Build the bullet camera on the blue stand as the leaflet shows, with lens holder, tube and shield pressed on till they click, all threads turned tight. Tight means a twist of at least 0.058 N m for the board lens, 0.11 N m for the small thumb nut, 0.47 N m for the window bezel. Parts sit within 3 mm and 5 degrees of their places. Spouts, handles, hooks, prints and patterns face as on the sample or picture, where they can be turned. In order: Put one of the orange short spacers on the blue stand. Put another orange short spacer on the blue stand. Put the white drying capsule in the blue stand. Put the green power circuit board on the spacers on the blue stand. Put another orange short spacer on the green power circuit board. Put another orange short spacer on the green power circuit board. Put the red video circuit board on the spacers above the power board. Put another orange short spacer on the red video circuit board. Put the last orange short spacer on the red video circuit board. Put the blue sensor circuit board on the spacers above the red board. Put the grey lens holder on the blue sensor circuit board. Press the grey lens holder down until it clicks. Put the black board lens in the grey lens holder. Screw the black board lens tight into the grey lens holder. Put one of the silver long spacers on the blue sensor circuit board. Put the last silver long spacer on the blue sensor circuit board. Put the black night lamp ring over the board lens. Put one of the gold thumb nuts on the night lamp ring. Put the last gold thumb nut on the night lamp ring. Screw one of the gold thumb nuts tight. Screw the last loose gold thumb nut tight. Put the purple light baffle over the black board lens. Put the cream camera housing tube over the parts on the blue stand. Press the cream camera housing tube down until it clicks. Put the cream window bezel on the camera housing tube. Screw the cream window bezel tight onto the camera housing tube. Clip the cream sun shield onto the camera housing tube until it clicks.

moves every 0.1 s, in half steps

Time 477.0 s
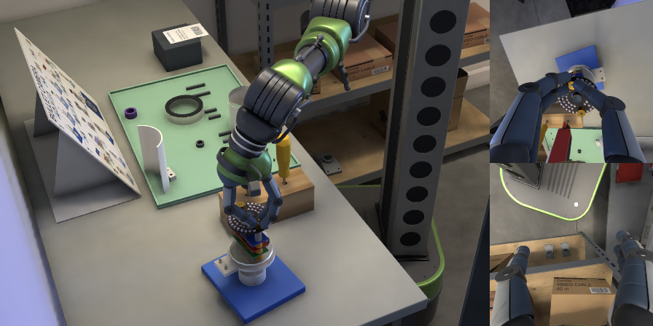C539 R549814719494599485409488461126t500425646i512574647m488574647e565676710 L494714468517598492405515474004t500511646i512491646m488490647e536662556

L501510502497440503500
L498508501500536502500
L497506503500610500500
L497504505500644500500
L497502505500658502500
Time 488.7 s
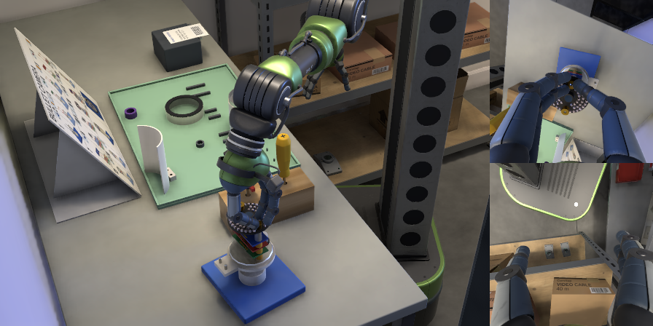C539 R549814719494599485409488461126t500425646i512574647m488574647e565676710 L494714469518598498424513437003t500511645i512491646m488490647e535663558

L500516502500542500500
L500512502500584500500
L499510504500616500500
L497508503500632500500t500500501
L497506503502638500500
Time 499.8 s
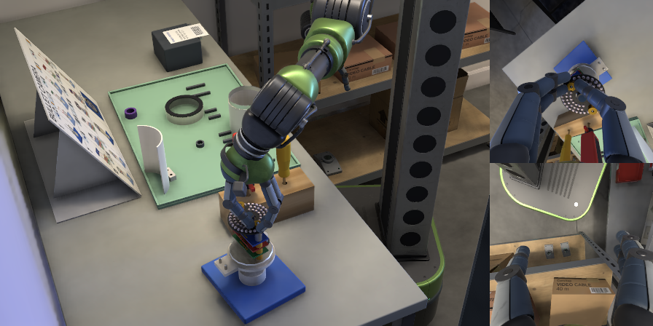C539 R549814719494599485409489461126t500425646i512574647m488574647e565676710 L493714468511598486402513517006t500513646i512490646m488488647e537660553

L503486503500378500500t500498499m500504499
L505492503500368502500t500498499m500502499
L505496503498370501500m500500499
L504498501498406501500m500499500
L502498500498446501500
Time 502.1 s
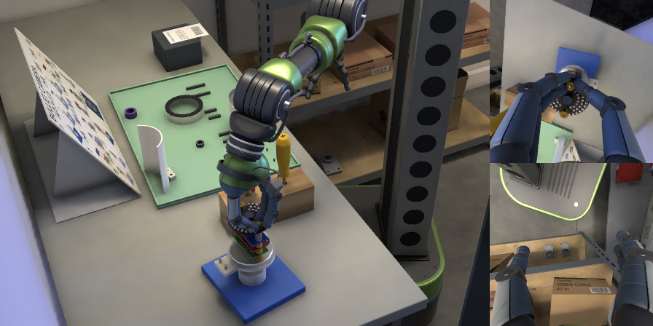C539 R549814719494599485409488461126t500425646i512574647m488574647e565676710 L494715468518598498423513438005t500511645i512490646m488488647e535663558

L503510505502534500500
L501510504500542500500m500507498
L501510504500546500500
L501510504500546498500
L501510504502540499500t500499500m500508497
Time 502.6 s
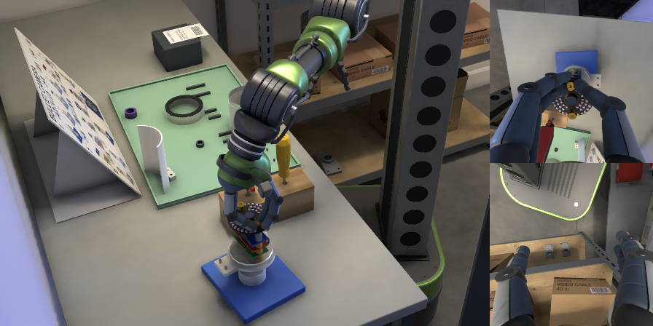C539 R549814719494599485409488461126t500425646i512574647m488574647e565676710 L493715468517598492408512462005t500512645i512490646m488488647e536663558

hold
hold
L503510503m500509497
hold
hold
Lm500510496
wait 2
Lm500511496
L503510503500504500500
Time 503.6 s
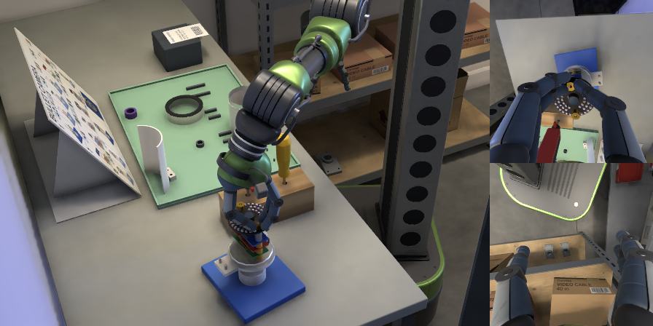C539 R549814719494599485409488461126t500425646i512574647m488574647e565676710 L493715468516598492406513469005t500512645i512490646m488488647e536663557

L503510505500516500500t500498501
L501510504500530500500m500511496
L501510504502540499500
L501512504502544499500m500511496
L501512504502546499500t500498499
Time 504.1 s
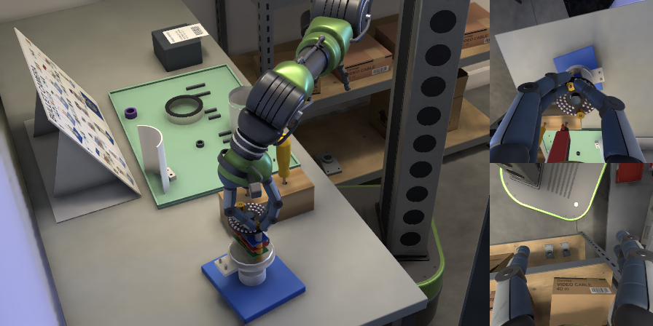C539 R549814719494599485409488461126t500425646i512574647m488574647e565676710 L493715468514598489402513487005t500512646i512490646m488489647e537662556

L501512504502544500500m500512495
L501512502502532500500t500497499
hold
hold
L501510502500504498500m500513495
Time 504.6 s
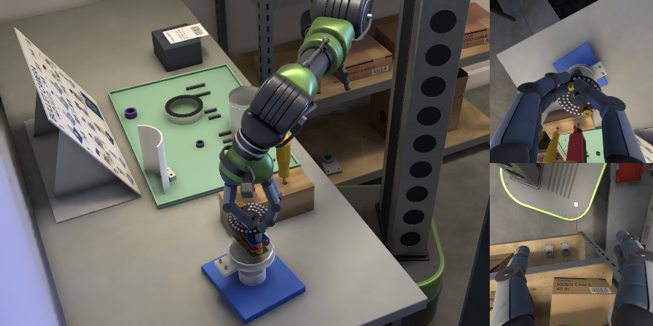C539 R549814719494599485409488461126t500425646i512574647m488574647e565676710 L493715469511598486401512506005t500512646i512490646m488489647e537661555

hold
hold
Lt500496499
hold
hold
Lm500514495
hold
Lt500496498
hold
Lt500495498
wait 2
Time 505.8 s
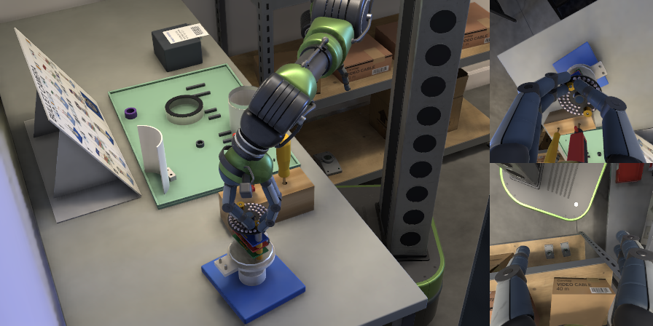C539 R549814719494599485409488461126t500425646i512574647m488574647e565676710 L493715469512598486401513507005t500512645i512490646m488489647e537661555

Lm500515494
hold
hold
Lt500494499
hold
hold
Lm500516494
hold
hold
Lt500494498m500516493
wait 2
Lm500516493
hold
Lt500493498
Lm500517493
hold
Lt500493497
Lm500517492
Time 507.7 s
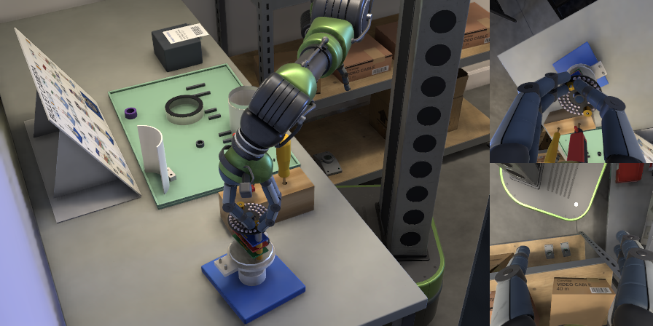C539 R549814719494599485409488461126t500425646i512574647m488574647e565676710 L493715469512598486401513507005t500512646i512490646m488489647e537661555

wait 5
Lt500492497
hold
hold
hold
Lm500518492
hold
hold
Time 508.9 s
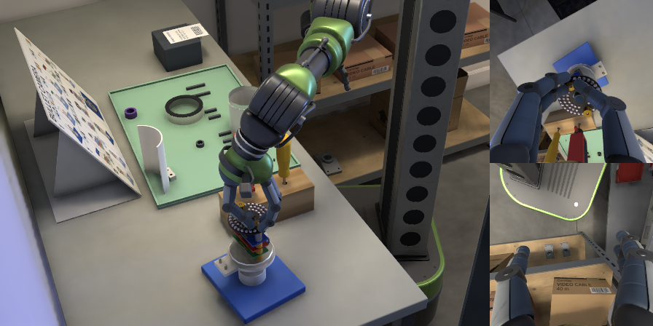C539 R549814719494599485409488461126t500425646i512574647m488574647e565676710 L493715469512598486401513507005t500512645i512490646m488489647e537661555

hold
Lt500491498
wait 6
Lt500492496m500519492
hold
hold
hold
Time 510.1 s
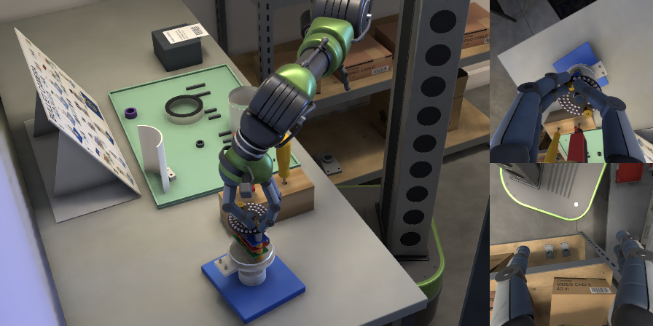C539 R549814719494599485409488461126t500425646i512574647m488574647e565676710 L493715469512598486401513507005t500511645i512490646m488489647e537661554

Lt500491497
hold
hold
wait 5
Lm500520491
hold
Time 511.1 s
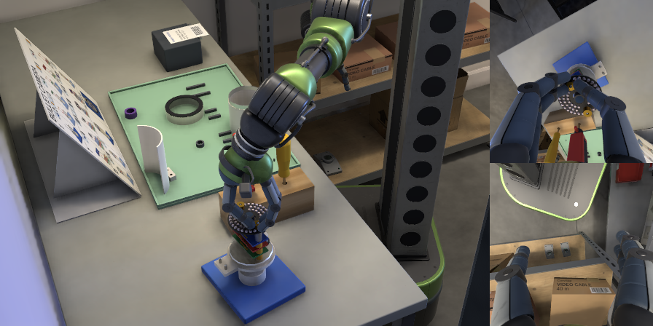C539 R549814719494599485409488461126t500425646i512574647m488574647e565676710 L493715469512598486401513507005t500511645i512490646m488489647e537661555

hold
hold
Lt500490497
hold
hold
hold
hold
Lm500521491
hold
hold
hold
hold
hold
Lt500490496
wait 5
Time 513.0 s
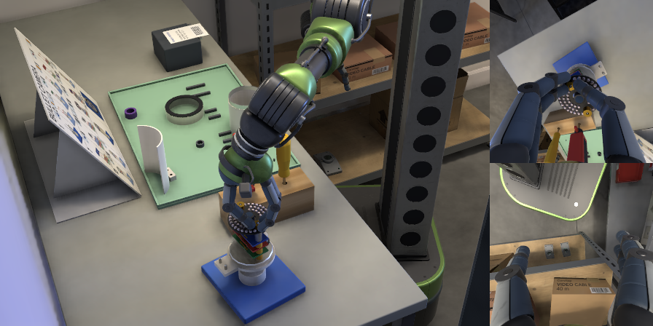C539 R549814719494599485409488461126t500425646i512574647m488574647e565676710 L493715469512598486401513507004t500511646i512490646m488489647e537661555

hold
hold
Lm500522490
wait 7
L503510503500514500500
L501510502500528500500t500490495
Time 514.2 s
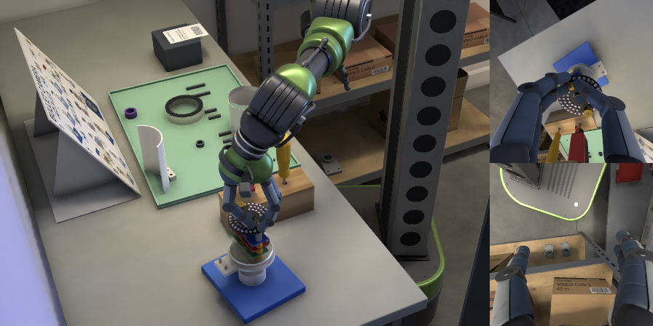C539 R549814719494599485409488461126t500425646i512574647m488574647e565676710 L493715469512598486401513510004t500511646i512490646m488490647e537661554

L501510502500540500500
L501510502502544500500
L502510500502546500500m500522489
L500508498500544500500
L500508498500532500500t500490497m500521490
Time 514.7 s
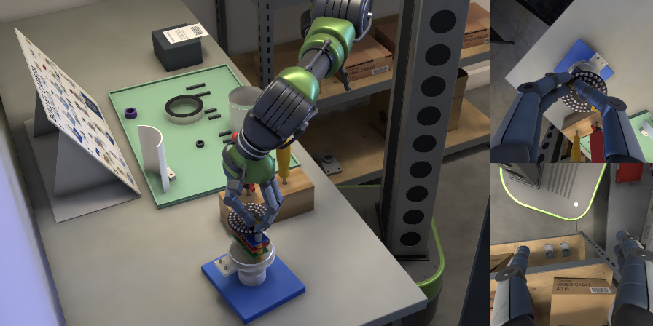C539 R549814719494599485409488461126t500425646i512574647m488574647e565676710 L493715469507598483409513538003t500511645i512490646m488491646e536659552

L500508498500520500500
L500500498
L500492498500500500500m500519491
L501486496500478500500
L501486496500452500500t500489496
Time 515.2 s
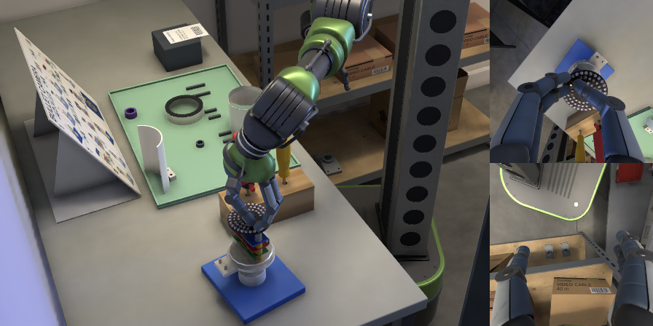C539 R549814719494599485409488461126t500425646i512574647m488574647e565676710 L493714469508598484408513538000t500508644i512490646m488493646e536659551

L502488499500418500500m500517491
L504490501498392501500m500516492
L506492501498378501500t500493497
L506494501498376501500t500493497m500515492
L506498501498392501500t500495498m500502498
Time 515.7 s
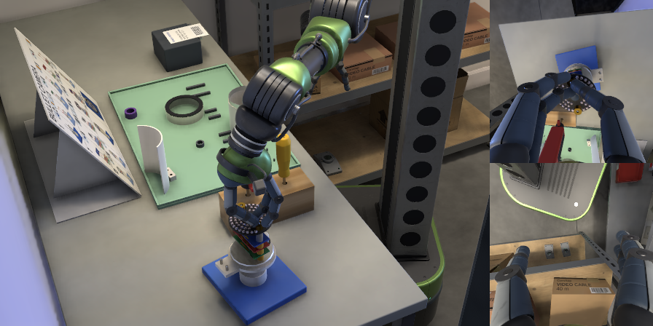C539 R549814719494599485409488461126t500425646i512574647m488574647e565676710 L494713469517598493407514465000t500507644i512490646m488501642e536662557

L504498501498414501500t500501500m500492503
L501500502500444502500t500504501m500490504
hold
Lm500495502
Lt500502501
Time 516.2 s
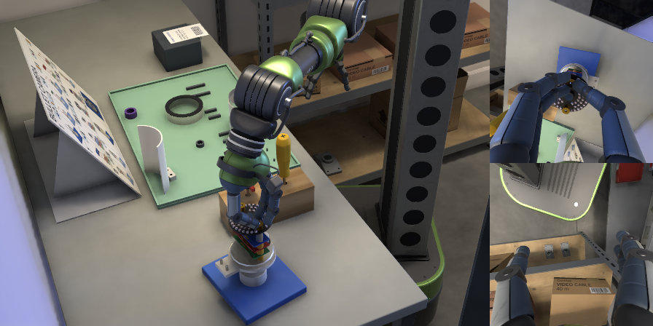C539 R549814719494599485409488461126t500425646i512574647m488574647e565676710 L494713469518598498423513438003t500510645i512490646m488491646e535663558

hold
L503498503
hold
hold
L505498503
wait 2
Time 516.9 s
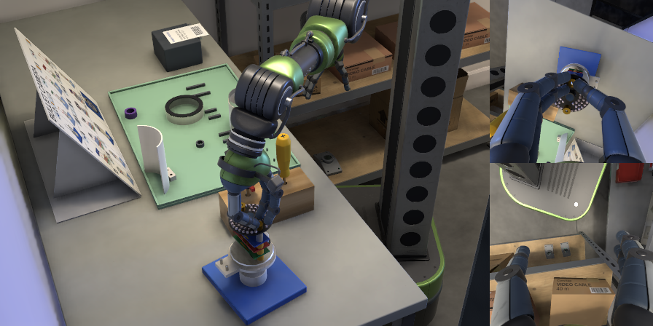C539 R549814719494599485409488461126t500425646i512574647m488574647e565676710 L494713469518598498422513438004t500511646i512490646m488491646e535663558

hold
hold
hold
L500508500
L499518498500506500500
L498520500500542500500
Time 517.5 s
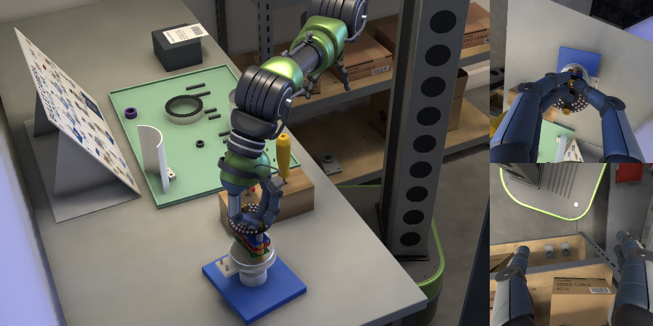C539 R549814719494599485409488461126t500425646i512574647m488574647e565676710 L494714469518598498422513439003t500511645i512490646m488491646e535663558

L498516501500584498500
L499512504500616500500
L499510504500632500500
L501508502500638502500
L500504500500626502500
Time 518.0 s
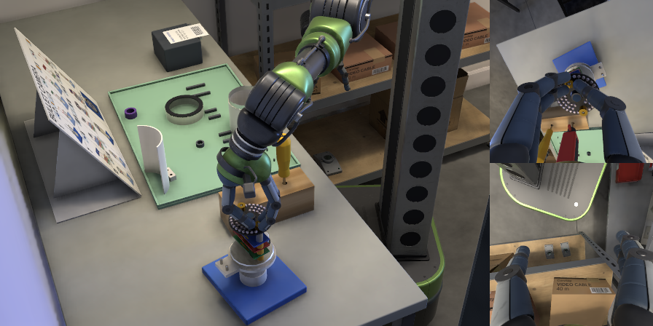C539 R549814719494599485409488461126t500425646i512574647m488574647e565676710 L493715469513598487401514505004t500511645i512490646m488490646e536661555

L501494496500554502500m500500501
L501484496501472502500
L503482495500406500500
L505486497500376500500t500499500
L505492503500366500500
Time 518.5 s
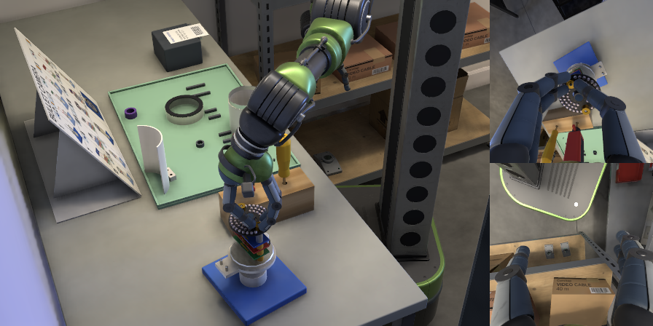C539 R549814719494599485409489461126t500425646i512574647m488574647e565676710 L493714468515598489401514493005t500512646i512490646m488490647e536662555

L507496506498372501500
L503498505498406501500
hold
hold
hold
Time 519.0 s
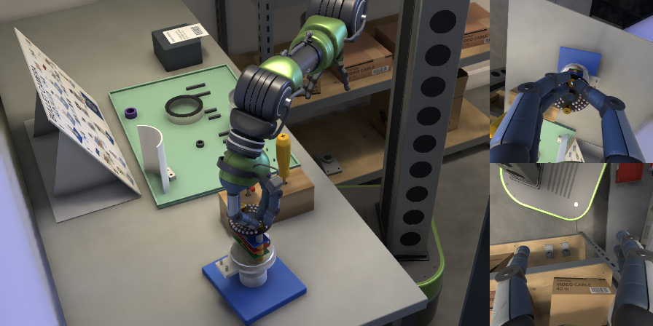C539 R549814719494599485409488461126t500425646i512574647m488574647e565676710 L494714469518598498422513439004t500511646i512490646m488490647e535663558

hold
hold
L504502499
L507508496t500500499
L507514496
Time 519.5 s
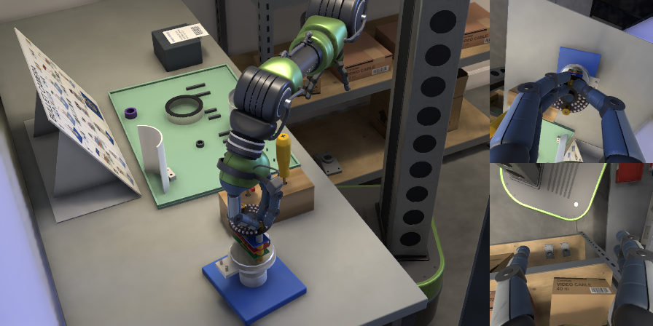C539 R549814719494599485409488461126t500425646i512574647m488574647e565676710 L494714468518598498422513438003t500510645i512490646m488490647e535663558

L505518497500502500500
L504516499500514500500
L504512501500530500500t500501501
L504512501500542500500m500502499
L504512501500548500500
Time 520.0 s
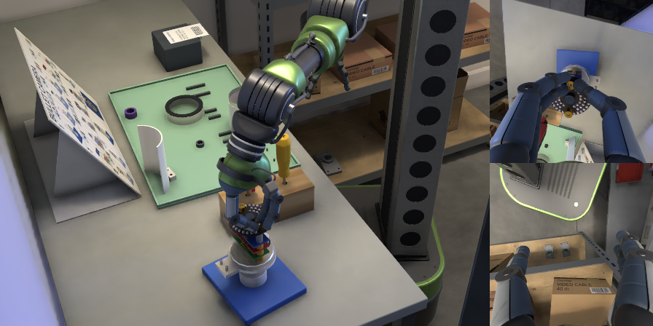C539 R549814719494599485409488461126t500425646i512574647m488574647e565676710 L494715468517598495414513451005t500512645i512490646m488489647e535662557

L504510501500550500500t500501501
L504508499500548500500t500500501
L504508499500536500500m500503500
L504506501
L504500501t500499501m500505499
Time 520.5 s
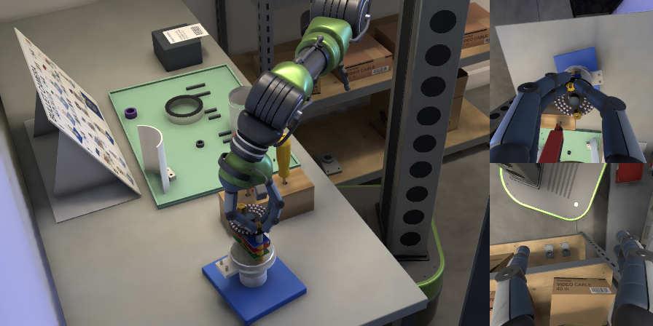C539 R549814719494599485409488461126t500425646i512574647m488574647e565676710 L494715467515598490404512474006t500512646i512490646m488487647e536662556

L504492501
L504490501m500506498
L504488501
Lt500498499
Lm500505498
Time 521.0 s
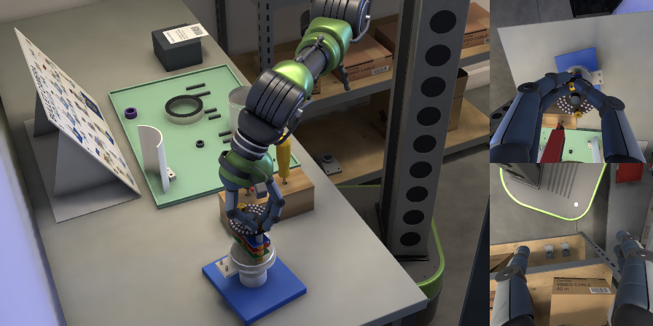C539 R549814719494599485409488461126t500425646i512574647m488574647e565676710 L494714467516598491404513475004t500512646i512490646m488492646e537662556

Lt500498499
Lt500499499m500501500
hold
Lm500499500
L501496502t500501500
Lm500499500
Lm500498500
L501488504500498500500
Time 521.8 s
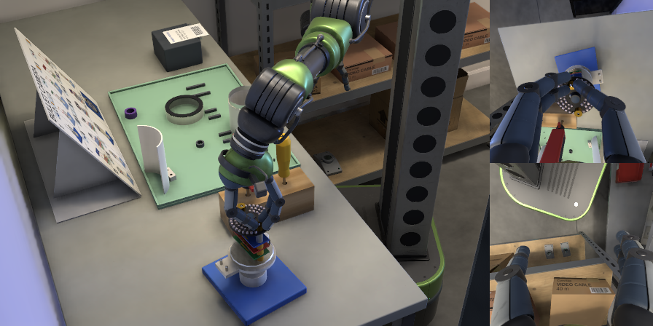C539 R549814719494599485409488461126t500425646i512574647m488574647e565676710 L494714467516598491404513475003t500511645i512490646m488491646e537662556

L498470510499494498500
L489456520495486495500
L477454538488478489500
L468468550486472482500
L464492559483468477500
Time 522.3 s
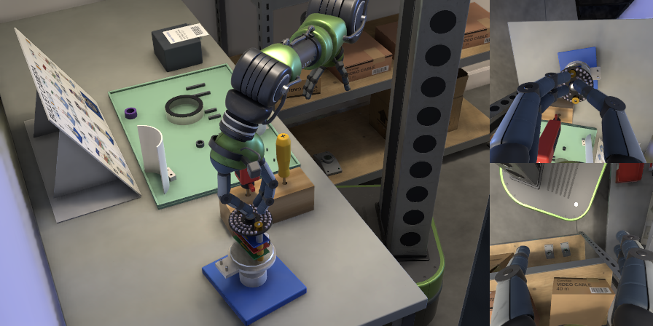C539 R549814719494599485409488461126t500425646i512574647m488574647e565676710 L491707472522597488408516465004t500511645i512490646m488490646e535664561

L465512553484468480500
L473528543488472483500
L483526527492480490500
L492518515
hold
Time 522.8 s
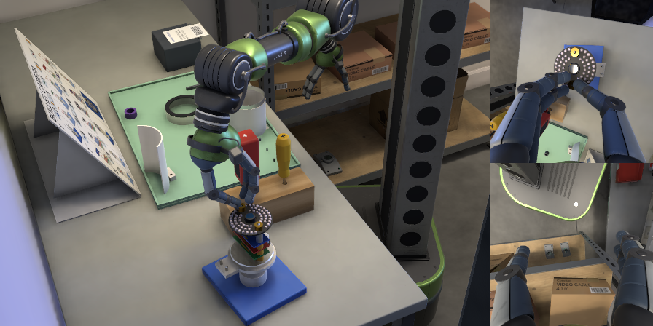C539 R549814719494599485409489461126t500425646i512574647m488574647e565676710 L486711479534593486418522448004t500511645i512490646m488490646e531666567

hold
hold
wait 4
L502496500
hold
hold
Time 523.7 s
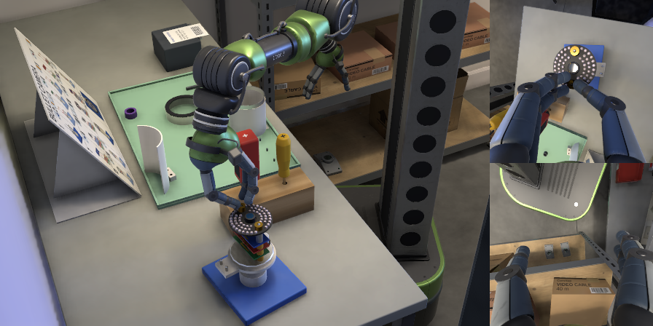C539 R549814719494599485409488461126t500425646i512574647m488574647e565676710 L486711479535593486418523447004t500511645i512490646m488490646e531666567

hold
hold
hold
hold
L505498503
L507498504500502500500
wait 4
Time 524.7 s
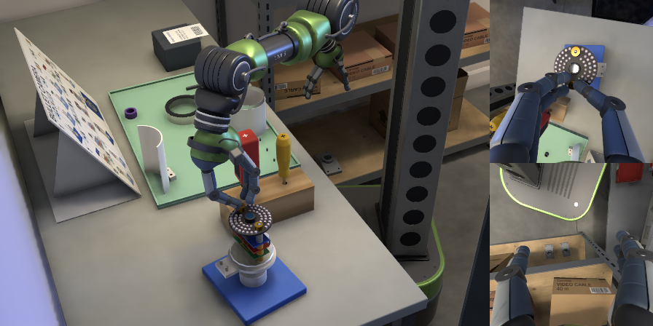C539 R549814719494599485409488461126t500425646i512574647m488574647e565676710 L486711480535593486418523448004t500511645i512490646m488490646e531666567

L501508502
L501518502500508500500
L499520504500550500500
L501514504500598500500
L503506507500636500500
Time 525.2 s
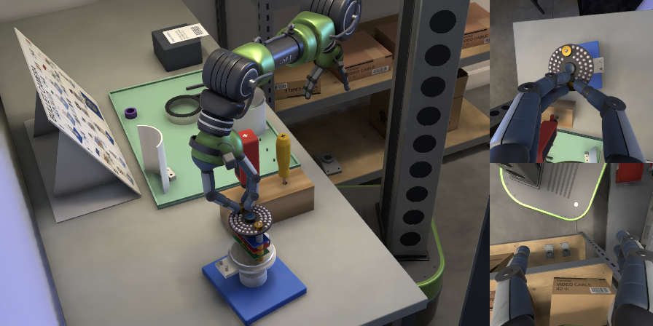C539 R549814719494599485409488461126t500425646i512574647m488574647e565676710 L486714480529593476406523476004t500511645i512490646m488490646e533667568

L502504509500652502500m500500501
L502502509500658502500t500499500
L503498507500644502500t500497499i500501500m500501500
L501492504500564502500t500494498i500503499m500504498
L500488502501468502500
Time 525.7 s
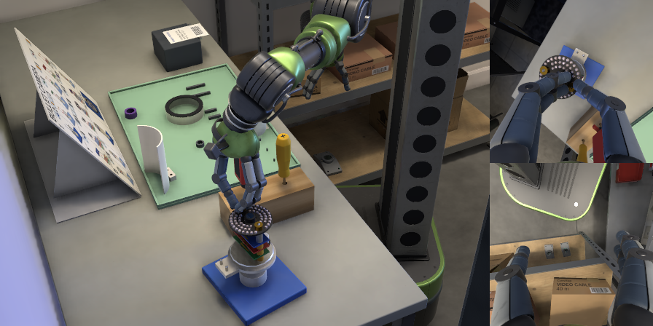C539 R549814719494599485409488461126t500425646i512574647m488574647e565676710 L485713480502592462419523553003t500510645i512492646m488490646e538668568

L500488500502392500500i500503499
L500492498500356500500
L500500498498344501500t500503501i500497501m500498501
L500506498498358501500t500503501m500498502
L500508500497440503500t500503501
